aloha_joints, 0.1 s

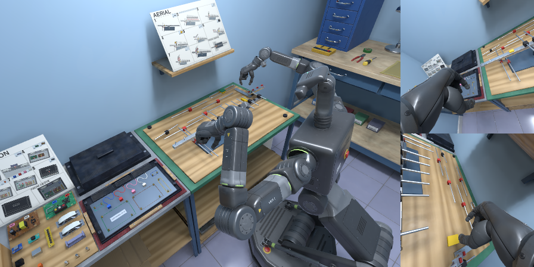R joints 117 56 -94 68 110 -68 -23, 626 -361 969, 0 1 -100, 82 57 1, 22, tips 15 21 125, 15 73 125, 6 43 74, -10 40 66, -21 39 59. L joints 143 80 -74 121 95 -106 45, 360 359 1123, 10 0 -99, -99 -10 -10, 15, tips 15 -26 124, 16 -68 125, 6 -44 74, -10 -40 66, -22 -40 60. Torso joints 170. Base. Camera -60 848 1739, 52 -55 -66, -76 -64 -6
[2.503, 1.401, -1.296, 2.109, 1.665, -1.847, 0.789, 0.16, 0.015, -0.026, 0.124, 0.016, -0.068, 0.125, 0.006, -0.044, 0.074, -0.010, -0.040, 0.066, -0.022, -0.040, 0.060, 2.047, 0.969, -1.644, 1.193, 1.913, -1.185, -0.403, 0.23, 0.015, 0.021, 0.125, 0.015, 0.073, 0.125, 0.006, 0.043, 0.074, -0.010, 0.040, 0.066, -0.021, 0.039, 0.059, 0.170, 0.000, 0.000, 0.000]

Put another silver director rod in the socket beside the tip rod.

[2.502, 1.401, -1.297, 2.109, 1.665, -1.847, 0.788, 0.15, 0.015, -0.026, 0.124, 0.015, -0.068, 0.125, 0.006, -0.043, 0.074, -0.010, -0.040, 0.065, -0.021, -0.040, 0.060, 2.003, 1.003, -1.629, 1.105, 1.891, -1.172, -0.438, 0.23, 0.015, 0.021, 0.125, 0.015, 0.073, 0.125, 0.006, 0.043, 0.074, -0.010, 0.040, 0.066, -0.021, 0.039, 0.059, 0.170, 0.000, 0.000, 0.000]
